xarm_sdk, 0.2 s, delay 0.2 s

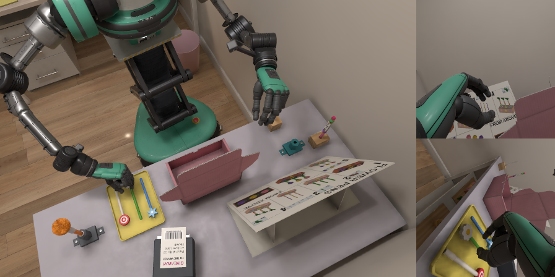R 511 -334 51, 54 -3 -84, 12 99 3, 10, tips 15 29 124, 15 64 125, 6 44 75, -10 40 66, -22 39 59. L 645 96 321, 47 -52 -71, -81 6 -58, 26, tips 15 -26 125, 24 -68 125, 6 -67 125, -10 -40 66, -21 -39 60. Camera 924 -206 950, -42 21 -88, 51 86 -4
right.set_servo_cartesian([510.8, -334.3, 50.5, 177.6, 32.4, 172.1])
right.set_gripper_position(87)
right.move_thumb(15.0, 29.2, 124.1)
right.move_index(15.0, 64.0, 125.5)
right.move_middle(6.2, 44.0, 74.7)
right.move_ring(-9.9, 40.0, 66.1)
right.move_little(-21.6, 39.0, 59.2)
left.set_servo_cartesian([644.6, 95.7, 321.4, -140.9, -23.3, -112.1])
left.set_gripper_position(232)
left.move_thumb(15.1, -26.2, 124.6)
left.move_index(23.8, -67.8, 125.4)
left.move_middle(6.3, -67.0, 125.4)
left.move_ring(-9.9, -40.1, 65.9)
left.move_little(-21.1, -38.7, 60.0)

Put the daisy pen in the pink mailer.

right.set_servo_cartesian([515.2, -334.4, 28.5, 177.9, 32.5, 172.1])
right.set_gripper_position(90)
right.move_thumb(15.1, 29.1, 124.1)
right.move_index(14.7, 64.6, 125.5)
right.move_middle(6.2, 43.8, 74.6)
right.move_ring(-10.0, 40.0, 65.9)
right.move_little(-21.4, 39.0, 59.2)
left.set_servo_cartesian([650.2, 86.0, 327.1, -141.5, -20.3, -111.8])
left.set_gripper_position(227)
left.move_thumb(15.2, -27.2, 124.1)
left.move_index(23.8, -67.6, 125.0)
left.move_middle(6.3, -66.4, 124.9)
left.move_ring(-10.8, -40.2, 66.1)
left.move_little(-21.2, -38.7, 59.5)
